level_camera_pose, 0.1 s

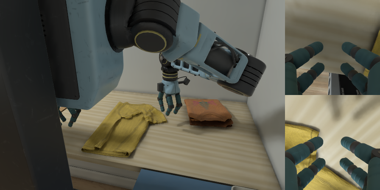R 103 385 775, 0 100 -1, 41 -1 -91, 24, tips 19 -21 131, 19 20 131, -19 19 131, -19 -19 131. L -302 393 708, 0 100 0, 99 0 -10, 26, tips 18 21 131, 19 -21 131, -19 -21 131, -19 21 131. Base. Camera 465, -1 38 93, 100 2 0
R526596444500600499541499409024t500500500i500500500m500500500r500500500 L425598427500600500599500490026t500500500i500500500m500500500r500500500 B500500500

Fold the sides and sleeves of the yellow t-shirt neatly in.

R521598448500600500535500406026t500499500i500502501m500502501r500498501 Lr500501500
